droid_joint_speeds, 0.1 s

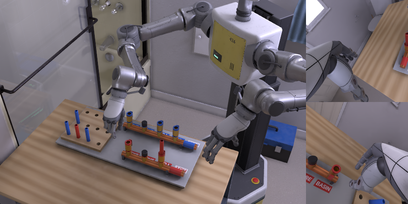R joints 79 29 -70 89 58 -63 46, 730 68 161, 0 1 -100, 83 56 0, 19, tips 14 26 134, 17 76 135, 7 47 80, -11 43 71. L joints 21 108 -12 106 -83 59 -159, 525 457 304, 0 0 -100, -100 0 0, 104, tips 9 10 133, 25 -112 135, 6 -113 135, -11 -113 131. Torso joints 701. Base. Camera 1162 1071 1230, -39 -66 -64, -86 52 0

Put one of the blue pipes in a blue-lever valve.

[-0.11, 0.21, 0.07, -0.28, 0.24, 0.21, -0.54, 0.81, 0.000, 0.000, 0.000, 0.000, 0.000, 0.000, 0.000, 0.000, 0.000, 0.000, 0.000, 0.000, -0.01, 0.00, 0.00, 0.00, 0.00, -0.01, 0.00, 0.00, 0.000, 0.000, 0.000, 0.000, 0.000, 0.000, 0.000, 0.000, 0.000, 0.000, 0.000, 0.000, 0.004, 0.000, 0.000, 0.00]
